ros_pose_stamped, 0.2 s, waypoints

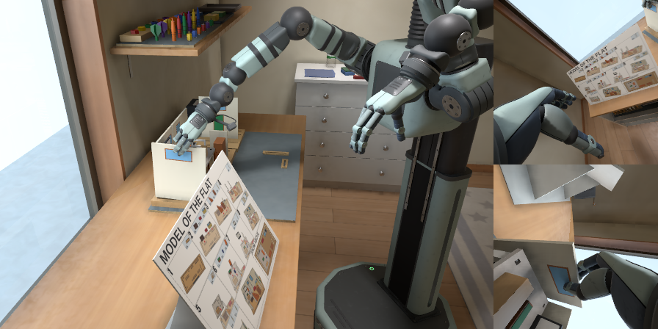R 707 -156 963, 56 -30 -77, 54 84 6, 2, tips 13 31 104, 21 45 105, 6 47 105, -8 36 47. L 434 358 1160, 0 0 -100, -100 0 0, 81, tips 13 10 103, 18 -89 104, 3 -89 105, -11 -90 102. Base. Camera 882 907 1458, -30 -84 -46, -94 34 -1
right_pose: {position: {x: 0.7069, y: -0.1559, z: 0.9629}, orientation: {x: 0.276, y: 0.899, z: -0.067, w: 0.333}}
right_gripper: {position: 0.0015}
right_thumb: {thumb_x: 0.0127, thumb_y: 0.0315, thumb_z: 0.1043}
right_index: {index_x: 0.0210, index_y: 0.0446, index_z: 0.1054}
right_middle: {middle_x: 0.0056, middle_y: 0.0465, middle_z: 0.1054}
right_ring: {ring_x: -0.0082, ring_y: 0.0360, ring_z: 0.0472}
left_pose: {position: {x: 0.4339, y: 0.3580, z: 1.1598}, orientation: {x: 0.707, y: -0.707, z: 0.000, w: 0.001}}
left_gripper: {position: 0.0806}
left_thumb: {thumb_x: 0.0126, thumb_y: 0.0103, thumb_z: 0.1033}
left_index: {index_x: 0.0177, index_y: -0.0890, index_z: 0.1043}
left_middle: {middle_x: 0.0033, middle_y: -0.0895, middle_z: 0.1053}
left_ring: {ring_x: -0.0105, ring_y: -0.0901, ring_z: 0.1021}
base: {forward: 0.0000, left: 0.0000, turn_left: 0.000}

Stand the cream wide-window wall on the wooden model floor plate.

right_pose: {position: {x: 0.7058, y: -0.1562, z: 0.9620}, orientation: {x: 0.278, y: 0.902, z: -0.068, w: 0.323}}
right_gripper: {position: 0.0000}
right_thumb: {thumb_x: 0.0148, thumb_y: 0.0433, thumb_z: 0.1004}
right_index: {index_x: 0.0186, index_y: 0.0391, index_z: 0.1036}
right_middle: {middle_x: 0.0047, middle_y: 0.0420, middle_z: 0.1028}
right_ring: {ring_x: -0.0082, ring_y: 0.0361, ring_z: 0.0472}
left_pose: {position: {x: 0.4340, y: 0.3578, z: 1.1598}, orientation: {x: 0.707, y: -0.707, z: -0.001, w: 0.000}}
